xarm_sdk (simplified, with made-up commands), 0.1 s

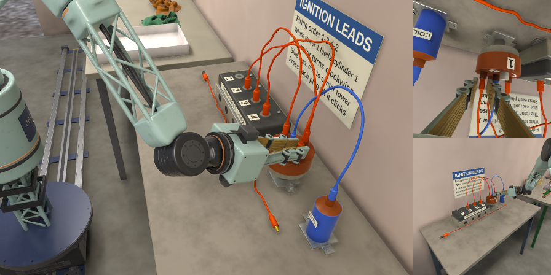R 918 -596 163, 91 23 -36, -25 97 0, 26. Camera 538 -1132 712, 20 74 -64, 97 -26 0
arm.set_servo_cartesian([917.7, -596.3, 163.4, -179.3, 69.2, -164.9])
arm.set_gripper_position(127)

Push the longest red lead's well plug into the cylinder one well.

arm.set_servo_cartesian([903.2, -599.8, 167.4, -181.2, 69.0, -167.2])
